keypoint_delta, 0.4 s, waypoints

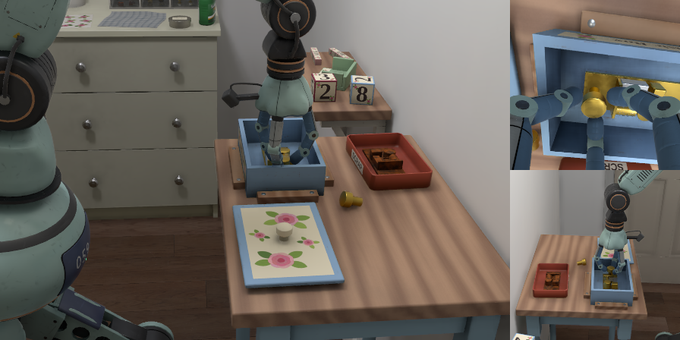R 58 494 978, 1 100 0, 30 0 95, 28, tips 0 -23 146, 19 11 146, -18 11 146. Base. Camera 541, 1 47 88, 100 -2 0

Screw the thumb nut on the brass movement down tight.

R501500500544500502455500496t500499500i501500500m497501501 B500500500
